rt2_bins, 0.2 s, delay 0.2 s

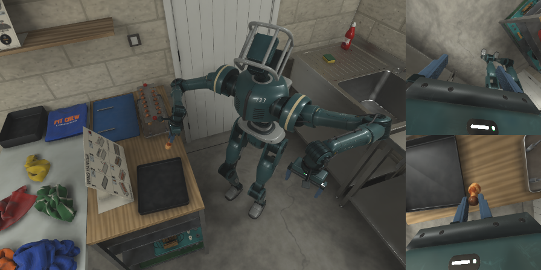R 418 -322 979, 30 -18 -94, -52 -86 0, 23. L 352 411 1171, 0 0 -100, 0 -100 0, 110. Base. Camera 932 482 1998, -47 -49 -73, -67 74 -6

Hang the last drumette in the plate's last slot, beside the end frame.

0 96 101 128 129 132 130 204 128 128 128 128 128 128 0 128 128 128
